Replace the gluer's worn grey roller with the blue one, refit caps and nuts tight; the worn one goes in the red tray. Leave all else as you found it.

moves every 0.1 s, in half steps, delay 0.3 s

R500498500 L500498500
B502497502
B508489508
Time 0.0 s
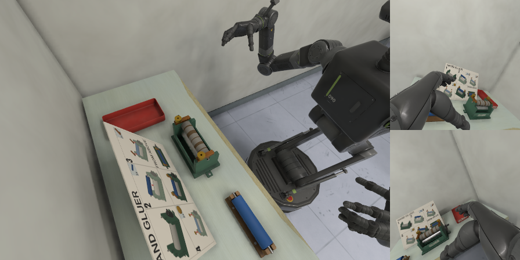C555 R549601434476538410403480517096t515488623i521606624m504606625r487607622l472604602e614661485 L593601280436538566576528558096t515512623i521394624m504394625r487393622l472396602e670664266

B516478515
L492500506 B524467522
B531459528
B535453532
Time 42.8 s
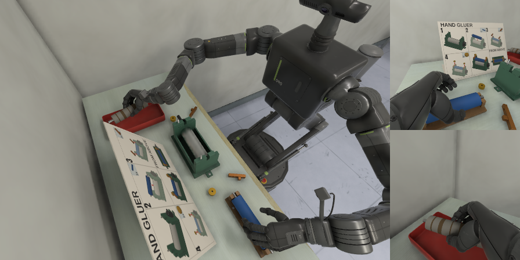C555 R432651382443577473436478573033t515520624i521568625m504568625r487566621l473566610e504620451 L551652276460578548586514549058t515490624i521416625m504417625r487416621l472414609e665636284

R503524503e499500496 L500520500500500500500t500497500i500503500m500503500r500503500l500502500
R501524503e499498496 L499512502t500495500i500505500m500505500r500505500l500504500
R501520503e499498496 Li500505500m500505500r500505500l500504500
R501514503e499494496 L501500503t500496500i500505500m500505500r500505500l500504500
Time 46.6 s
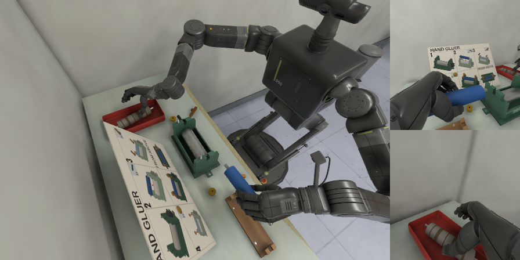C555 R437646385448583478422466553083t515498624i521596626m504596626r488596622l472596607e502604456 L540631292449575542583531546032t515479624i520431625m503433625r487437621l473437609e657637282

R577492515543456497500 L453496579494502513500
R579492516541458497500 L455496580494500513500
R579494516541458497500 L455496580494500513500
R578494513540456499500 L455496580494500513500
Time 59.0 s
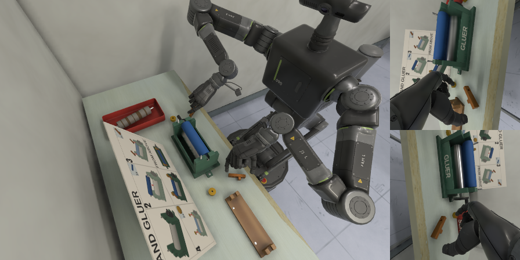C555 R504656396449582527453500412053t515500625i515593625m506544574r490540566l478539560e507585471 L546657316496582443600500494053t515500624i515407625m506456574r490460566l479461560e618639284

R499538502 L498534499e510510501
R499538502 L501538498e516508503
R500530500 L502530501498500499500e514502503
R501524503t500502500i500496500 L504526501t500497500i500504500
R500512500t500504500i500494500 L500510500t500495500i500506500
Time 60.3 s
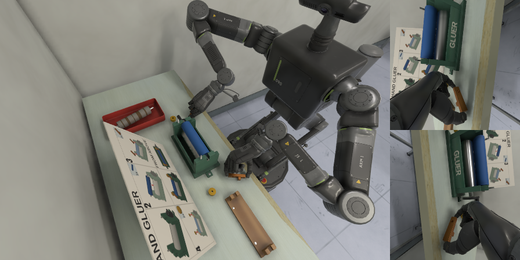C555 R503666396449582526454500411043t515506624i515584625m506544574r490540566l478539560e505590468 L545666316497582443600499494044t515496624i515416625m506456574r490460566l479461560e621643284

Rm500500497r500500497l501501497 Lt502468496i503530494m500500497r500500497l501500497
Rt503530496i503470494m500500497r500500497l501500497 Lm500500497r500500497
Rm500500497l500500498 Lm500500497l501499498
Rm500500497r500500497l500500498 Lt503469495m500500497r500500497l500500498
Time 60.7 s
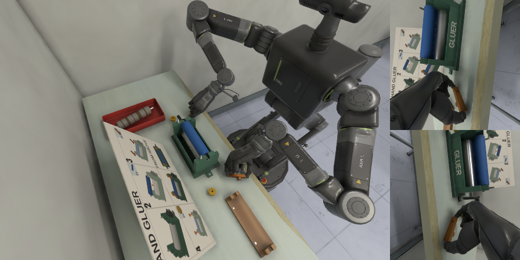C555 R503667397449582526454500411041t515507625i515582625m506544572r491540564l479539558e505590468 L546667316497582443600499494041t515493624i515418625m506456571r490460564l479461557e621643284

R502496501 L500494500
R502486501m500500497r499500497l500501498 L502486501m500500497r500500497l500500498
R499468502494502494500 L502468501508496503500
R499446502484506484500m500500497r500501498l500501498 L503448499522492505500m500500497r499499498l500499498
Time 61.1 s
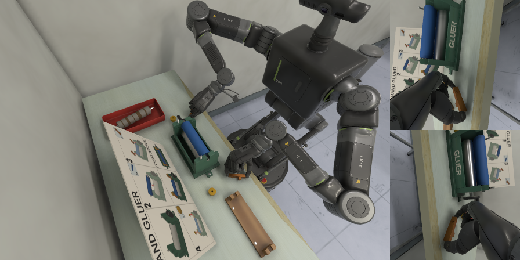C555 R503667397449582526454500411040t515508625i515582625m506544568r491540560l479540555e505590468 L546667316497582443600499494041t514493624i514418625m506456567r491460560l479460555e621643284

R498430506475510475500 L501430496537488510500
R496422505466514468500m500501498 L502424494547488511500
R494418506462516462500m500501498r499501499l500501499 L503422492553486513500t501469495m500499499r500499499l500499499
R494418504461518460500 L503422492554484514500
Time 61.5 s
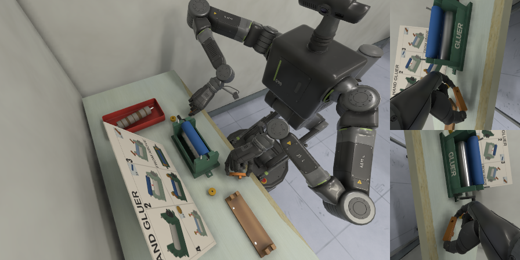C555 R503662397454585523452498412041t516508625i516582625m506544565r490540558l478541553e507588473 L545662316497585448600501496040t516492624i514418625m506456564r490460558l479460552e621641284

R491424497461516460500 L496426492556484514500
R483436482460516461500r500502499 L484436492554484514500r500498499
R475448467460516461500 L466446493554484514500
R469458454459518459500 L453454495554484514500e488508504
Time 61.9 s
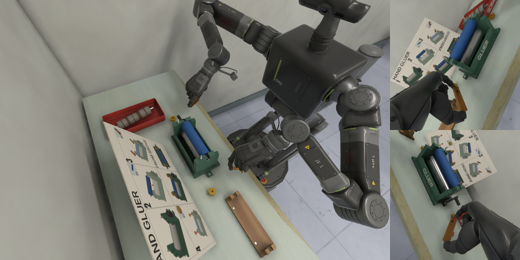C555 R503647397478597505442491419041t516508625i516582625m506545563r490541556l478542551e515587491 L545647316493597479599509508041t515492624i514418625m506455563r490459556l478459551e626637281

R467462447459516459500 L444460496554484514500e482514509
R467464447460516461500 L442462496554484514500
R469466448460516461500 L444464498554484514500
R471472448460518461500e485510480 L445470501554484514500
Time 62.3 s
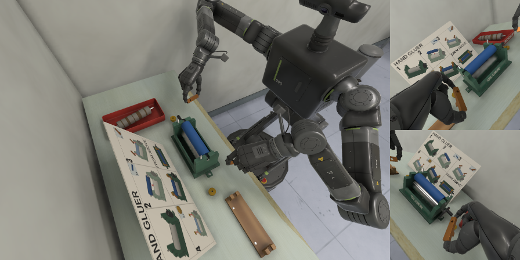C555 R500636390504598479430488429041t516508625i516582625m506545563r490543556l478542551e517589497 L539637316484598515597513523041t515492624i514418625m506455562r490457556l478459551e627637281

R472484444460518461500e484514473 L444484505554484514500
R476502439460516461500e480522472 L441504508554482514500
R483518444465514465500 L448518512549484512500
R488522454471512472500 L458522513539488511500
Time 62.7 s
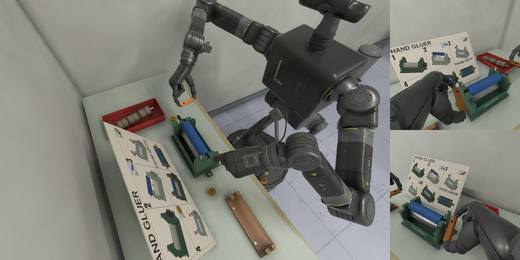C555 R494630378525584452420491441041t516508625i516582625m506545563r490543556l478542551e515591494 L527629317472584547592510537041t515492624i514418625m506455562r490457556l478459551e622642284

R495518471482508484500 L473518510523492508500
R503512486492504493500 L489512507
R503506497 L498506506
hold
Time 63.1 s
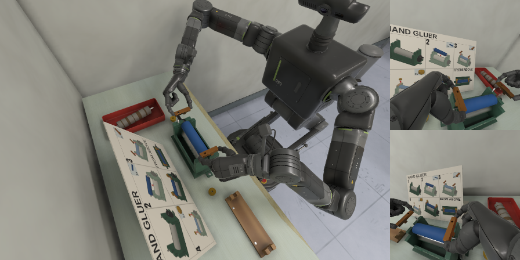C555 R490631366538563432413498451041t516508625i516582625m506545563r490543556l478542551e511596488 L516631320461562568587502548041t515492624i514418625m506455562r490457556l478459551e618651290

hold
L503498499502500501500
hold
hold
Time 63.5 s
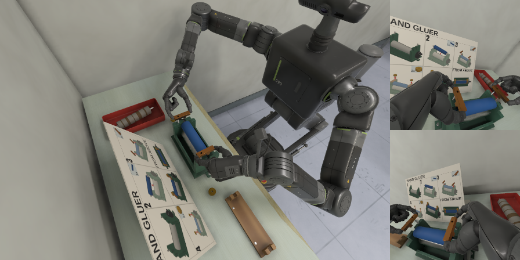C555 R490633364538559429412500452041t516508625i516582625m506545563r490543556l478542551e510598487 L514633321458558570587502550041t515492624i514418625m506455562r490457556l478459551e618654292

Lt501469495
hold
hold
L504498501
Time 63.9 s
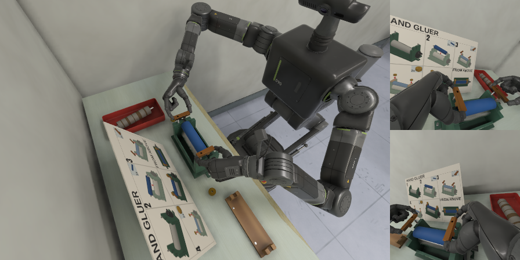C555 R490633364538559429412499452041t516508625i516582625m506545563r490543556l478542551e510598487 L514633321458557570587502550041t515492624i514418625m506455562r490457556l478459551e618654292

hold
hold
hold
R502502501492500499500 L502502501506500500500
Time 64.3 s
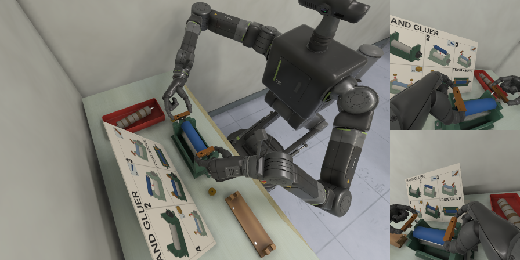C555 R490633364538559429412499452041t516508625i516582625m506545563r490543556l478542551e510598487 L514633321458558570587502550041t513492624i514418625m506455562r490457556l478459551e619654292

R504506501486502497500 L503506499511502499500
L503506499509502499500
R504500501
L504496501502500501500
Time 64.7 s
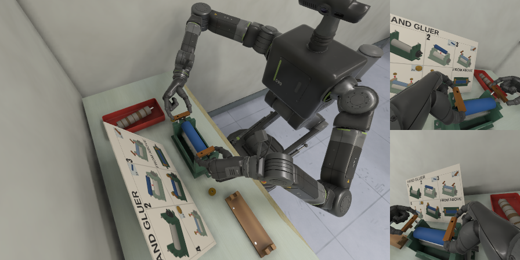C555 R490634364538557427412498452041t516508625i516582625m506545563r490543556l478542551e510598487 L514634321458556572587500550041t513492624i514418625m506455562r490457556l478459551e619654292

hold
hold
R502500501498498499500 L501498503
R502504501 L501502503504500501500t504469495
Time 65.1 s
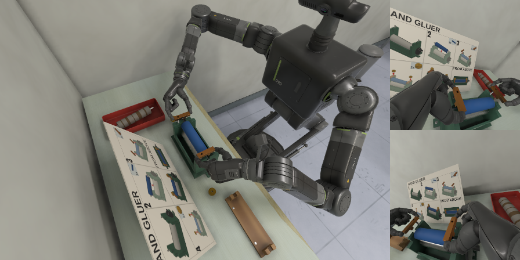C555 R490634364538554425412498453041t516508625i516582625m506545563r490543556l478542551e510600488 L514634321459554574587498549041t513492624i514418625m506455562r490457556l478459551e619655293

R501504503499498497500 L501504503506500502500
R504504501 L502504501
R502502501 L502504501
R504506501 L502504501
